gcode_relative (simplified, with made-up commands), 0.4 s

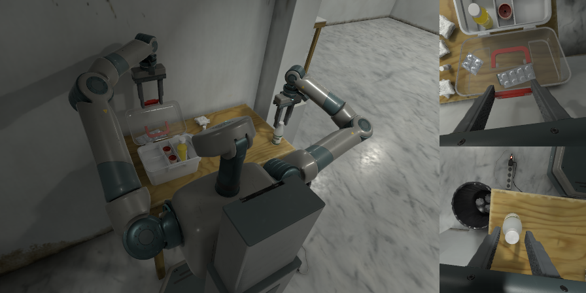R 399 -547 126, 0 0 -100, 2 100 0, 48. L 665 -1 224, 0 0 -100, 2 100 0, 70. Base. Camera -324 303 903, 61 -43 -67, -51 -86 9

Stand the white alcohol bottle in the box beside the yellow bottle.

T1 G91 G1 X0.1 Y-0.3 Z-0.5 A0.0 B0.0 C0.0 S18.3
T2 G91 G1 X0.0 Y0.0 Z0.0 A0.0 B0.0 C0.0 S69.2
